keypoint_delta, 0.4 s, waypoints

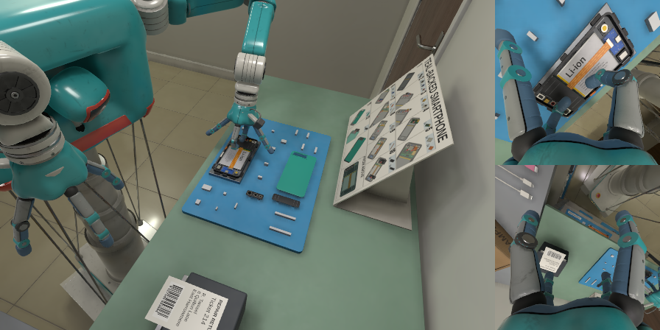R -230 368 256, 0 100 0, 59 0 81, 126, tips 0 -73 123, 72 0 123, 0 72 123, -72 0 123. L 9 547 629, -9 97 -23, -33 -24 -91, 34, tips 0 23 111, 94 0 110, 0 -23 111, -95 0 110. Camera 592, 4 70 71, 100 -6 0

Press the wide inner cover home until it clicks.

R500500500 L502509501490481471485494458t500500500i502500498m500500500r498500498
